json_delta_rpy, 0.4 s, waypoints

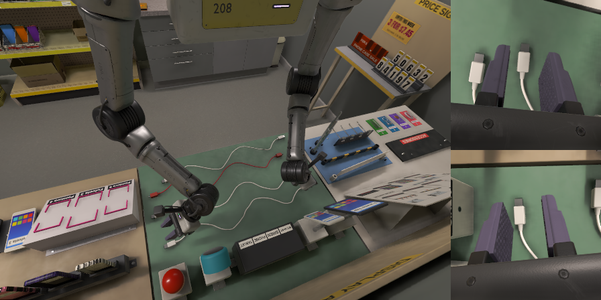R 298 -267 98, 13 -69 -71, -98 -18 0, 32. L 251 288 82, -5 69 -72, 100 7 0, 32. Base. Camera 502 -205 788, -54 24 -81, 30 95 8

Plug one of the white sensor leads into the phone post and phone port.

{"right": {"position": {"x": 19.0, "y": 5.7, "z": -33.3}, "rotation": {"roll": -1.2, "pitch": -0.4, "yaw": -2.6}}, "left": {"position": {"x": 4.6, "y": -0.3, "z": -17.8}, "rotation": {"roll": 0.6, "pitch": 0.2, "yaw": 2.5}}, "base": {"forward": 0.1, "left": 0.0, "turn_left": 0.0}}
